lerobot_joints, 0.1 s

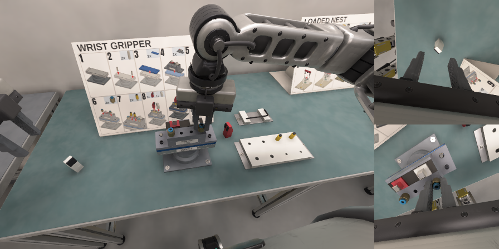R joints 86 38 -80 122 -88 98 -77, 350 -110 1017, 0 0 -100, -34 -94 0, 16. L joints 124 64 -121 118 -77 84 -46, 379 281 1034, 0 0 -100, 100 -9 0, 46. Torso joints 443. Base. Head -13 50. Camera 115 -17 1312, 63 -15 -76, -23 -97 0
{"right_j1.pos": 86.3, "right_j2.pos": 38.3, "right_j3.pos": -79.9, "right_j4.pos": 121.6, "right_j5.pos": -88.4, "right_j6.pos": 98.0, "right_j7.pos": -77.2, "right_grip.pos": 15, "left_j1.pos": 124.2, "left_j2.pos": 64.4, "left_j3.pos": -121.2, "left_j4.pos": 117.8, "left_j5.pos": -77.4, "left_j6.pos": 83.6, "left_j7.pos": -46.2, "left_grip.pos": 42, "t1.pos": 442.9, "forward.pos": 0.0, "left.pos": 0.0, "turn_left.pos": 0.0, "pan.pos": -13.2, "tilt.pos": 49.7}

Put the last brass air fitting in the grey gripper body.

{"right_j1.pos": 87.2, "right_j2.pos": 38.5, "right_j3.pos": -80.1, "right_j4.pos": 121.4, "right_j5.pos": -87.3, "right_j6.pos": 97.9, "right_j7.pos": -49.4, "right_grip.pos": 0, "left_j1.pos": 124.7, "left_j2.pos": 64.4, "left_j3.pos": -120.9, "left_j4.pos": 117.7, "left_j5.pos": -76.9, "left_j6.pos": 84.2, "left_j7.pos": -46.3, "left_grip.pos": 42, "t1.pos": 438.9, "forward.pos": -0.1, "left.pos": 0.0, "turn_left.pos": 0.0, "pan.pos": -13.2, "tilt.pos": 49.7}
